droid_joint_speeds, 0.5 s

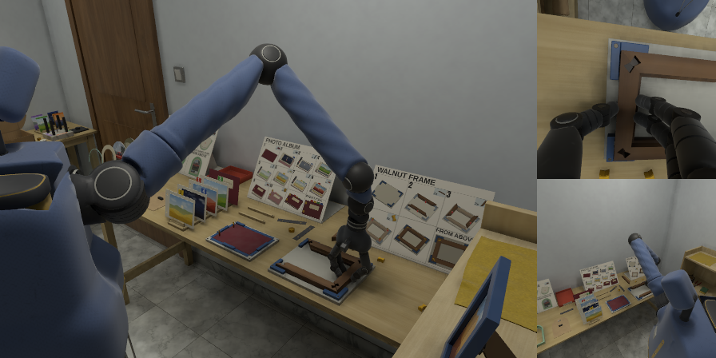R joints 135 47 95 109 48 18 70, 119 -877 43, 6 9 -99, 77 63 10, 24, tips 0 -24 176, 15 23 177, -15 23 177. Torso joints 640. Base. Camera -906 -435 874, 90 -17 -41, -20 -98 -4

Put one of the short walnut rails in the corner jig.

[0.01, 0.02, 0.00, 0.00, 0.01, -0.03, -0.02, 0.94, 0.000, -0.020, 0.011, 0.000, 0.019, 0.008, 0.000, 0.018, 0.008, 0.000, 0.000, 0.000, 0.000]
